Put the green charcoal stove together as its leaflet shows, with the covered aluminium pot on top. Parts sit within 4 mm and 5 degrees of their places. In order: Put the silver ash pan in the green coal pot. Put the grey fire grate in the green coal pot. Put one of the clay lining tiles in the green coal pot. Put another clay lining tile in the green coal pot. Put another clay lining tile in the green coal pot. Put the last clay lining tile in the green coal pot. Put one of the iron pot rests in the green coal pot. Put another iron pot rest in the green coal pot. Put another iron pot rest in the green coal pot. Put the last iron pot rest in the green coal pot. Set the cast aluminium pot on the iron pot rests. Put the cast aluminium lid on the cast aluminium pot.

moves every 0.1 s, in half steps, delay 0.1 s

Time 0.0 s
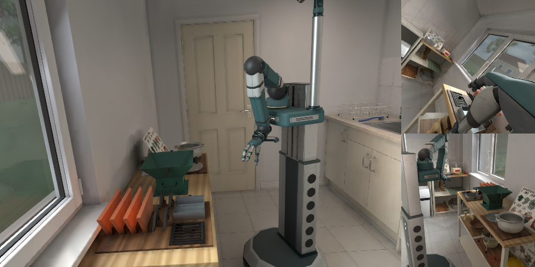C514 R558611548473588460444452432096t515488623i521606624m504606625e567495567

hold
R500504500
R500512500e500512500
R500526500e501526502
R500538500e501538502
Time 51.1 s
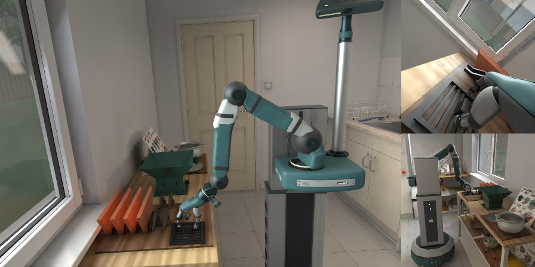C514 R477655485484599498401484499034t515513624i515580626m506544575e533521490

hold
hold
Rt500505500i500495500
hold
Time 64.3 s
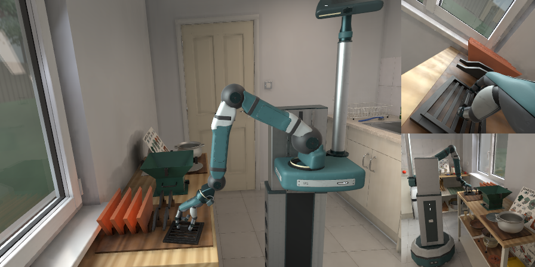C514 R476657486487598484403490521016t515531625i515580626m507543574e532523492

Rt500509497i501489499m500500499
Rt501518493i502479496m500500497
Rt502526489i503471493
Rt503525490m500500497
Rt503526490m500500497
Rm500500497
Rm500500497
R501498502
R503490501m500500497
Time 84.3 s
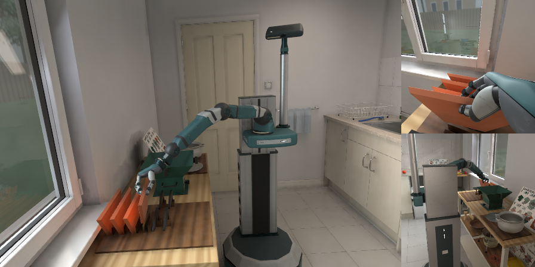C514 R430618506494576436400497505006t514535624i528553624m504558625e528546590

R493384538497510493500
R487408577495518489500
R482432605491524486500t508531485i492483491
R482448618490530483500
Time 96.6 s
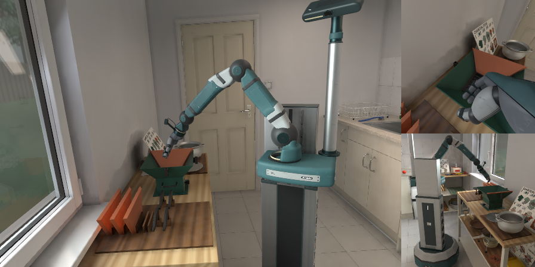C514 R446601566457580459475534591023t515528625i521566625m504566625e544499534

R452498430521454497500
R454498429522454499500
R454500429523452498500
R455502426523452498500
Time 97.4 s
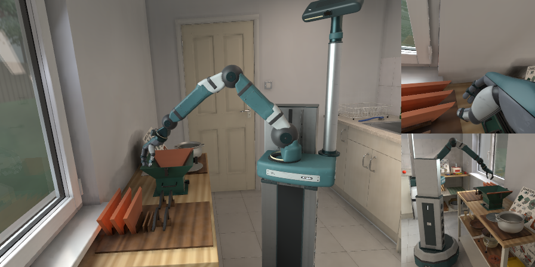C514 R428603538487594468421509561023t515528625i521566625m504566625e534505525

R469538418523454503500
R473546413523454503500
R475550412523454503500
R478550415523456503500
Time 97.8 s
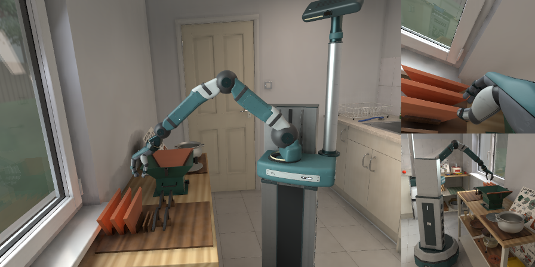C514 R422611522494598482405500532023t515528625i521566625m504566625e527511520

R482548422522460505500
R488538440515470504500
R491526458510480502500
R495512476505490502500
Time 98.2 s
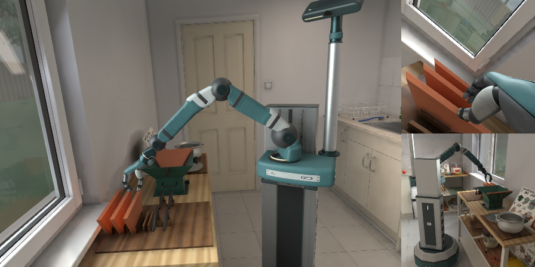C514 R418621507495600496400496504023t515528625i521566625m504566625e521517513

hold
hold
R500498500500500500500
hold
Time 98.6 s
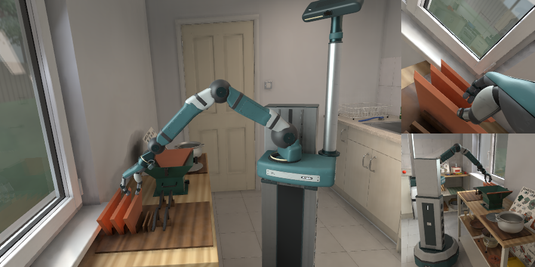C514 R418622504495600498400495499023t515528625i521566625m504566625e520519512

R500500500
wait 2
R502518499
R503536501
R503544501
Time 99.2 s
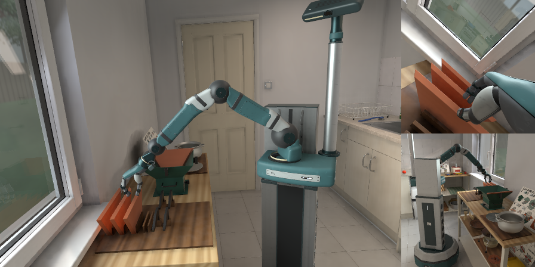C514 R418624504495600498400495499023t515528625i521566625m504566625e520519512

R502540499
R502536499
R502534499
R501522502
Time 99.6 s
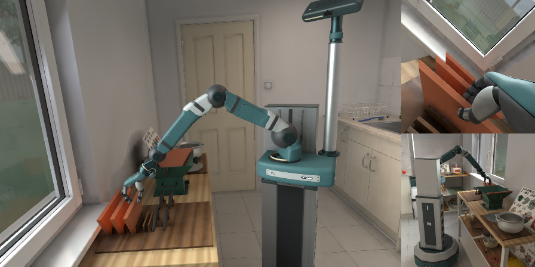C514 R418634504495600498400495499023t515528625i521566625m504566625e516524512

hold
hold
Rt500506500i500496500m500495500
hold
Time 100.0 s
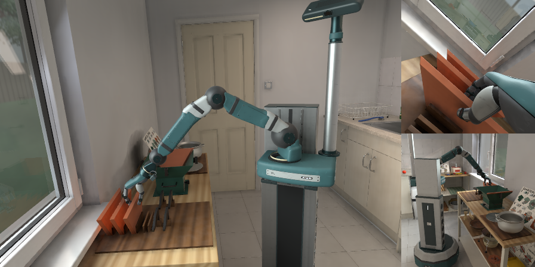C514 R418635504495600498400495499021t515529625i521565625m504565625e516525512

Rt500506500i500496500m500495500
Rt500505500i500496500m500495500
Rt500505500i500496500m500495500
Rt500505500i500496500m500500499
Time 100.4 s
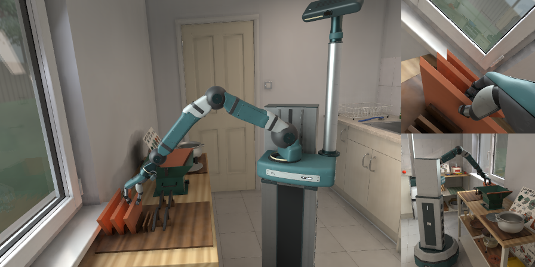C514 R418635504495600498400495499010t515535625i521560625m504560626e516525512

Rt500502499i500499500m500499499
R502500499t501513495i499493497m500495497
Rt502524490i499485494m501489496
Rt504532485i499480491m501487495
hold
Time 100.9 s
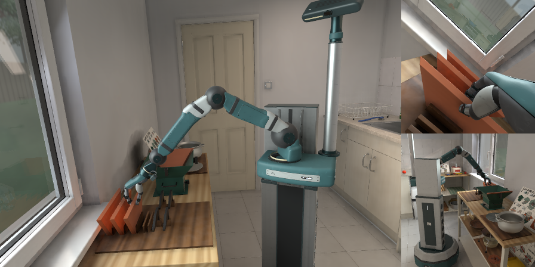C514 R419635504495600498400495499006t515537624i521558625m504559625e516525512

hold
hold
R500498496
R498494496
R498472496
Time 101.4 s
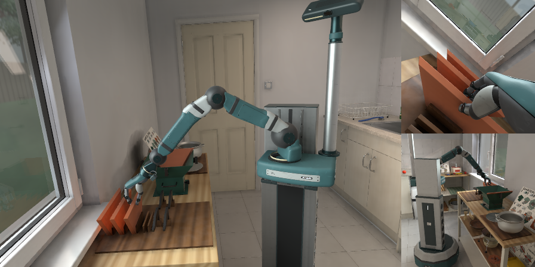C514 R419635504495600498400495499006t516537624i525558625m505558625e516525512

R496440500
R496408500
R496386500
R495374498
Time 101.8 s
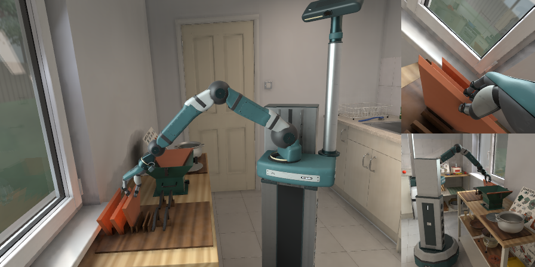C514 R418622504495600498400495499006t516537624i525557625m505558626e519520512

R496374502502498499500
R508396516512486492500
R518430534523474487500
R525460544529466482500
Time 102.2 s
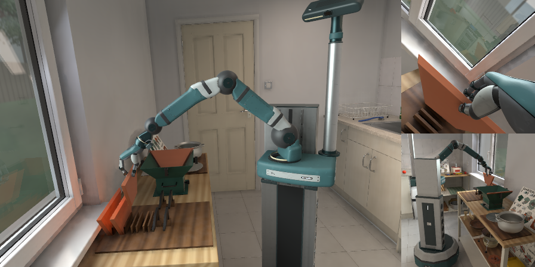C514 R418599507498600503400498493006t516537624i525557625m505558626e527510513

R527480549530462479500
R528486551529462478500
R530488550528460478500
R531488552526458479500
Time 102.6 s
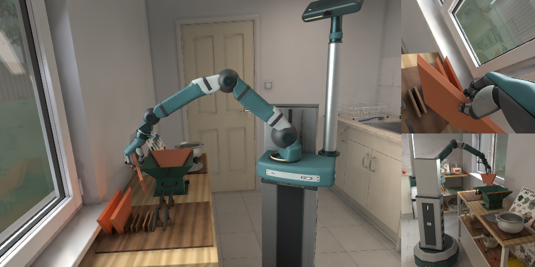C514 R424595517508596525407516468006t516537624i525557625m505559626e529509515

R531490554523456478500
R531488554522456477500t504531485m500488494
R532490556520456476500
R532488556518456476500
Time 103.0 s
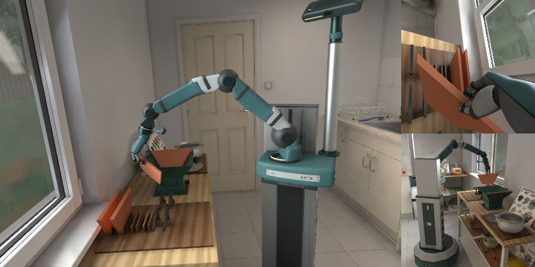C514 R431593529511589544425537445006t516537624i525557625m505558626e529509518

R533490557515454475500
R534488559513454476500
R536488558509454476500
R537488560507452477500
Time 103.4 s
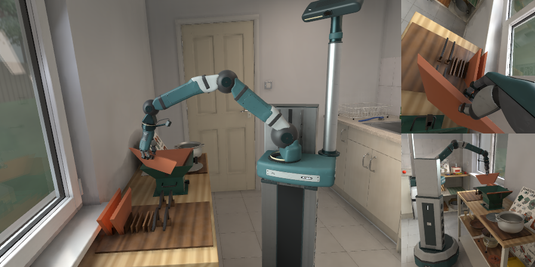C514 R437591541508582557453553430006t517536625i525557625m504558625e528509522

R537488562504452476500
R535488561503454477500
R533488557499456478500
R528490547498464481500t505532484i495482491
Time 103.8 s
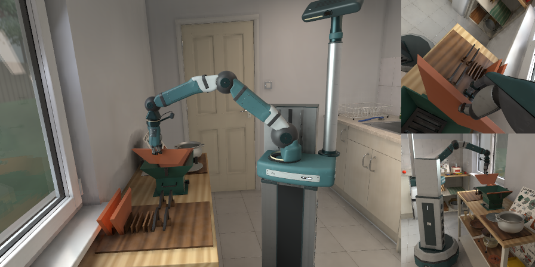C514 R444589553501579561488561421006t517536625i525557624m504558625e528510526

R520492533497476488500
R509496516499488494500
Ri501482492m501490495
Rt502531485m501493497
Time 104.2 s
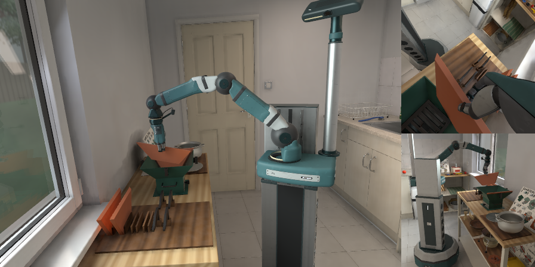C514 R447588559498580560506560420004t519537624i517559624m504555624e528511530

R501496497500500500500
Rt498530485i499479491
hold
hold
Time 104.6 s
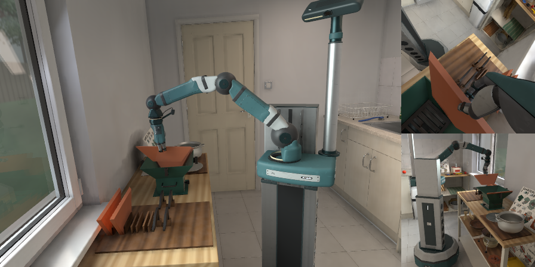C514 R447588559498580560506560420005t519537624i523559625m505557625e528512530

R502516499500492500500
R502538499499486498500m499490495
R501552502499482498500
R500554504499482498500
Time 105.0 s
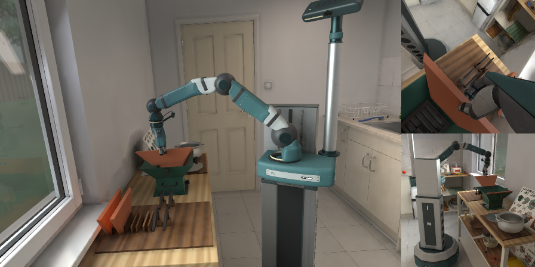C514 R447596559494581559513559420006t517537624i523558625m504557625e526513530

R501552511
R500546515
R500542520500502500500
R500542520500504500500
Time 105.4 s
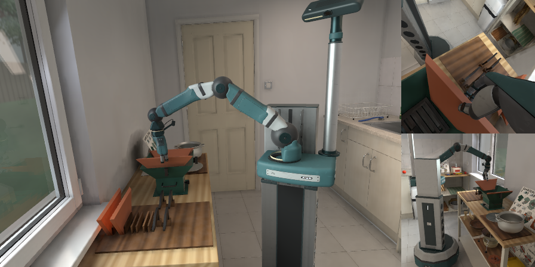C514 R447605562492581558517559421005t518537624i523558625m504557625e524516531

R502540519500504500500
R501538517t500524490i497485494m501492497
R501520511500502500500t500508497i499495498m500497499
R500504504t500499500i501501500m500501500
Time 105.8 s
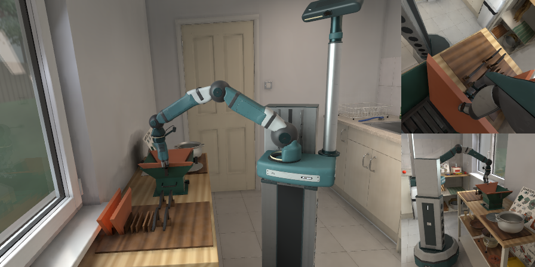C514 R447614566493581559515559421006t518537624i521559625m504557625e522520534

Rt500497500i501503500m500503500
Rt500495500i501504500m500505499
Rt499492500i500506500m500506500
R501500502t498494500i499507500
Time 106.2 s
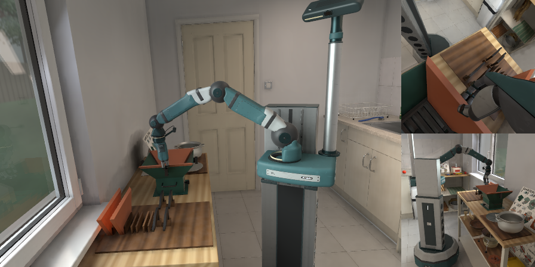C514 R447613566493581559514559421014t518533624i523563625m504561625e521521535

Ri499502500
Ri499500500m501501500
R500490491500498500500t499500500i499498501
R502472479500496500500
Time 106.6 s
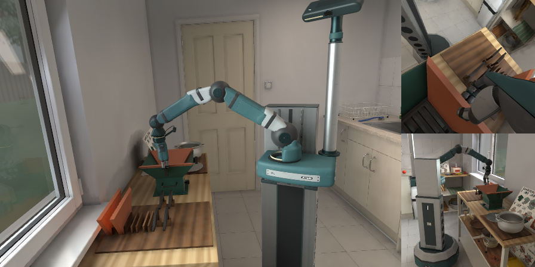C514 R447613567493581559514559420021t516529624i522566625m504565625e521521535

R497456470501498502500t499499500i499500500m500501500
R491450467502508504500i500501500
R478464462502522510500
R464494451503536516500
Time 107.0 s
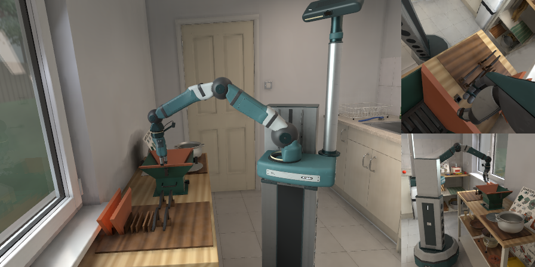C514 R446604560493580559511560421022t515528624i521565626m504566625e524517531

R455514441503546521500
R454522438499550522500
R454520440497550523500
R455520441494548525500
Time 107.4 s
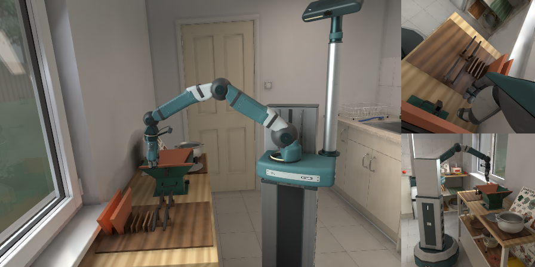C514 R436607547503580560472558424023t515528624i521566626m504566625e521518525

R455520441491548524500
R455520441489548523500
R455518441487548524500
R456518443485546525500
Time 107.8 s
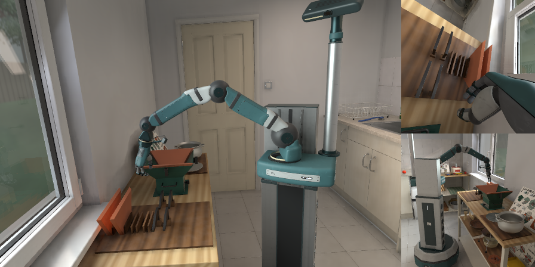C514 R427611535509585552439546436023t515528624i521566626m504566625e519520521

R459518444482546524500
R459518444480546523500
R460518446477544522500
R460518446475544522500
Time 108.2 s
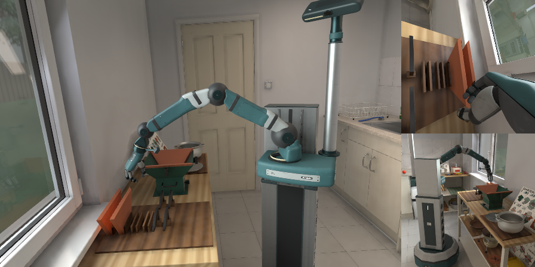C514 R420615525510592538417529452023t515527624i521566626m504566625e518522518

R460518448475542522500
R462518447472542522500
R463518449470540521500
R464518451470538521500
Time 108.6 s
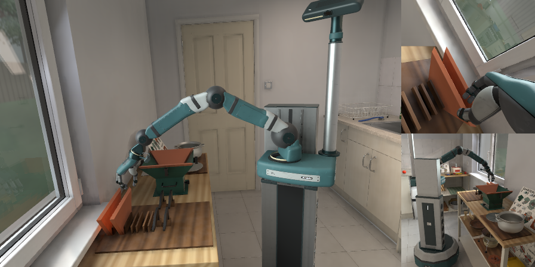C514 R411619514505598517403509477023t515527624i521566626m504566625e516525515

R468516455472532520500
R478514466478524515500
R486508480486516509500
R493502490
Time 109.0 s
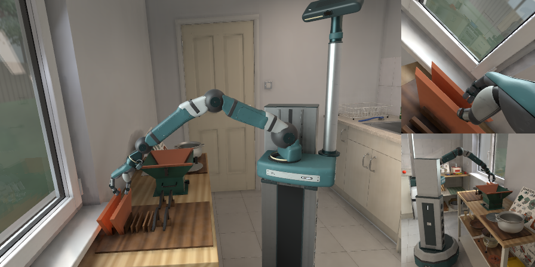C514 R405622505496600499400496497023t515527624i521566626m504566625e514528512

R498500496498502501500
hold
hold
hold
R502518499
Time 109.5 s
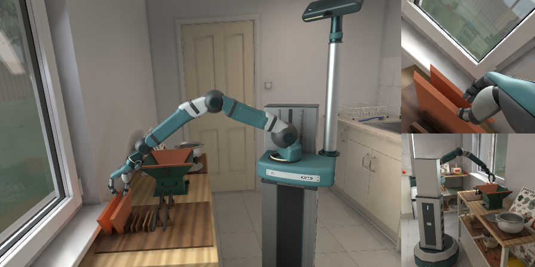C514 R405622504495600498400495499023t515527624i521566626m504566625e513529512

R504536500
R504546500
R503540501
R502538499
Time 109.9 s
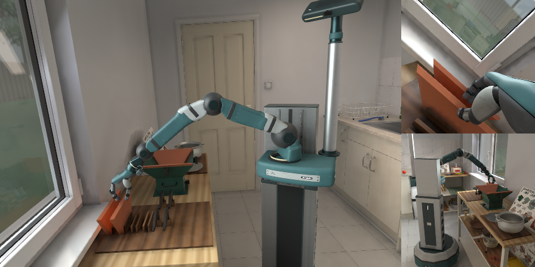C514 R405629504495600498400495499023t515527624i521566626m504566625e512531512

R500532500
R500520500
hold
hold
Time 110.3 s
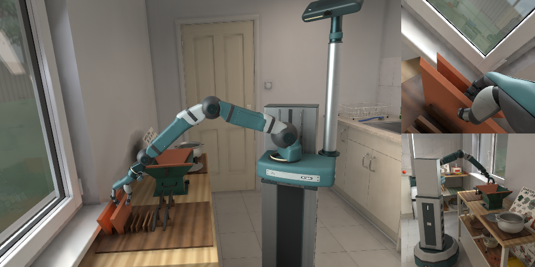C514 R405634504495600498400495499023t515527624i521566626m504566625e510535512

Rt500505500i500494500m500495500
hold
R500500500t500505500i500493499m500495500
Rt500504500i500493499m500495500
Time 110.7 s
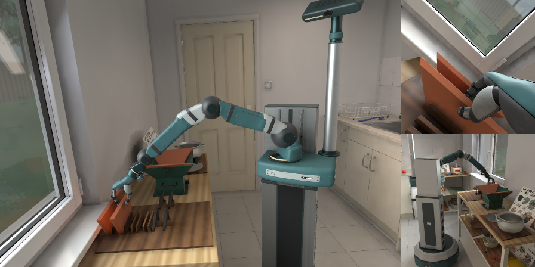C514 R405634504495600498400495499015t515531624i521561626m504562625e510535512

Rt500504500i500499500m500495500
Rt500504500m500495500
Rt500501500i500499500m500499500
Rt501512496i499491497m500496498
Rt502523490i499483493m500492495
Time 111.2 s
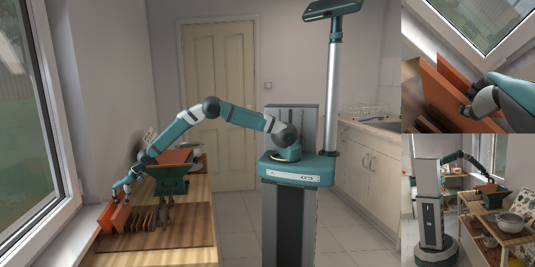C514 R405634504495600498400495499010t515534625i521559626m504558626e510535512

Rt504531485i499479490m501489494
Ri499480491
Ri500480491m501489495
Ri504480491
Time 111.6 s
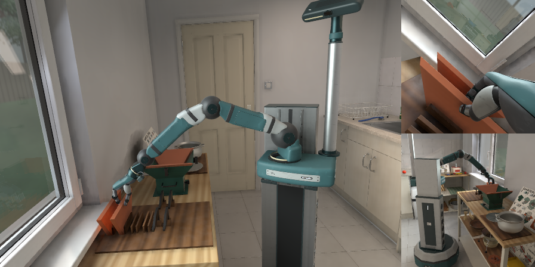C514 R405635504495600498400495499006t514536624i516557625m505557625e510535512

hold
hold
hold
hold
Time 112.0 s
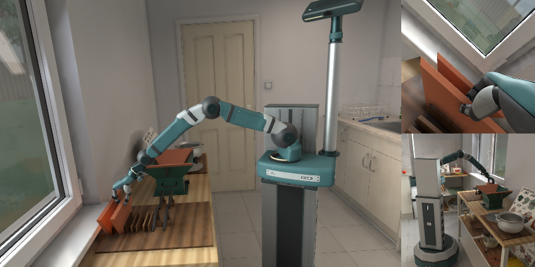C514 R405635504495600498400495499006t514536624i516557625m505557625e510535512

hold
R499496503
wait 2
Rt504529487i503479491
hold
R501482502
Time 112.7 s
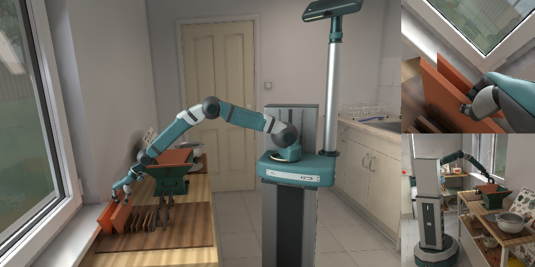C514 R405635504495600498400495499006t515536624i519557625m505557625e510535512

R498454501
R496420502t502530486i499481491m500488494
R496394502
R498380501
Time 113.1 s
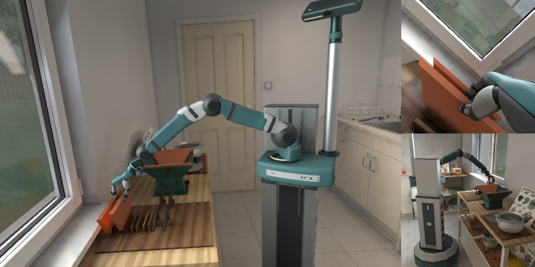C514 R405627504495600498400495499006t516536624i522556625m505557625e512531512

R498370501i494485493
R514382516495510498500
R537410542486524493500t506530486m499486493
R559442565480538490500i499482492
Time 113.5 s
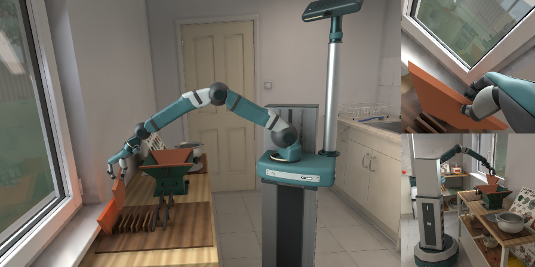C514 R406600507495600495400495504006t512536624i520556625m505558626e522516514

R571464577475544489500
R576476579475548489500
R575480578475548489500t506530486i495484493m501488494
R574480578477548489500
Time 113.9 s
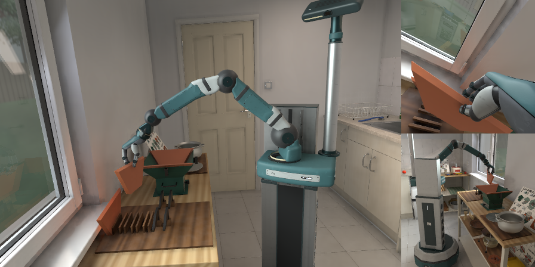C514 R419594519498598481405504531006t513535624i526554625m504558625e530508518

R571482577478548490500
R568486576478548490500t507530486i498481491
R567488573478550490500
R563490570479550492500
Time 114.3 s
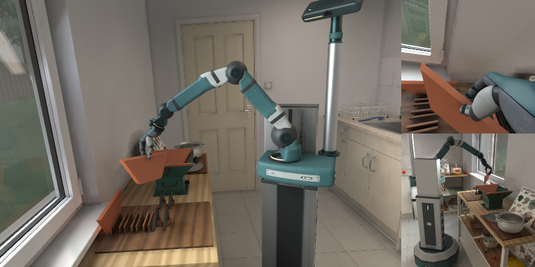C514 R433590534495594466421517559006t514535624i519557625m503556625e540500523

R560492567479550492500
R556492564479550492500i502479491m501492496
R554494563480550494500
R552496560480550494500
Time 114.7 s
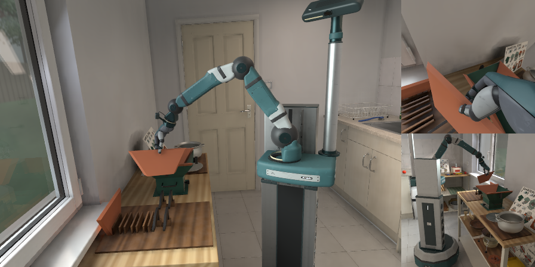C514 R446589548484588455452533581006t515535624i521557625m504555624e549495527

R551498558481550493500i497482491
R548498557481552493500i496484492m501489494
R548498555481552493500
R547498553482552495500i501481491m500490495
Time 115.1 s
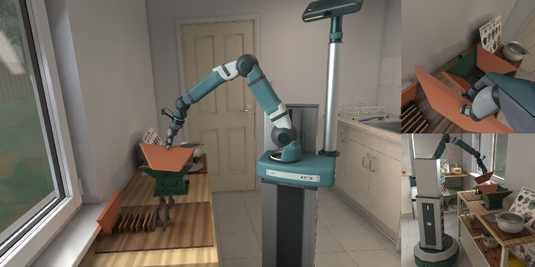C514 R454588558472583451481545587006t513535624i519556625m504557624e552494529

R545500554484550494500
R547500553484550494500
R547498553484552494500
R545498550485552496500i502480491m501492497
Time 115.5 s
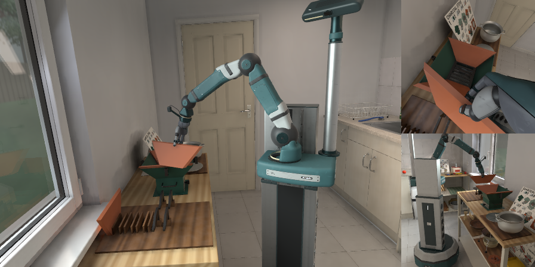C514 R463589570457578455514555582006t514535624i517557625m503556624e555493532

R545498550487552495500
R545498550487552495500
R543498551487552495500t504532485i494486493
R544498548486552493500i492489495m501488494
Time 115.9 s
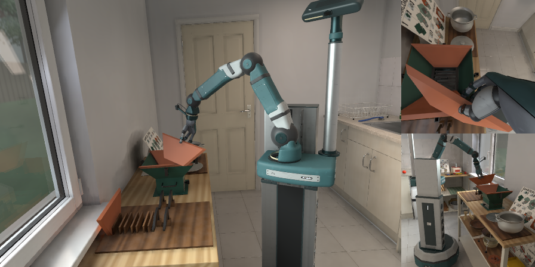C514 R473588582443576467548563562006t515534624i528553624m503558625e558493535

R544498548488552492500t506532485i493487494
R544498548489552494500i495483492m502488494
R542496549489552494500
R542496547490552493500t506530486i498480491m502489495
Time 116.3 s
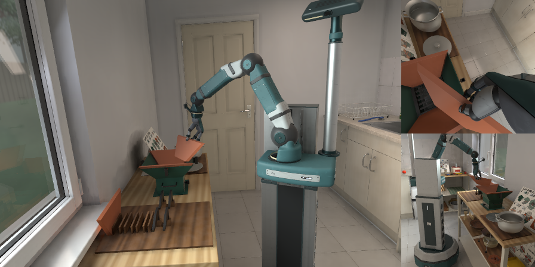C514 R481589592438576481567564537006t515536624i522557625m503557625e559493538

R541496545490550493500
R536498540493544494500
R528498531494534496500t502531486m500493497
R517496518497522497500
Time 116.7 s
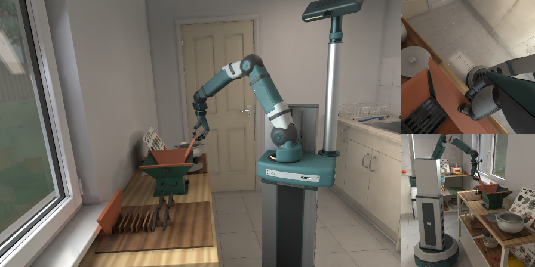C514 R489589602438578498578562507005t518535624i520557625m504555624e559494541

hold
Rt501530485
hold
hold
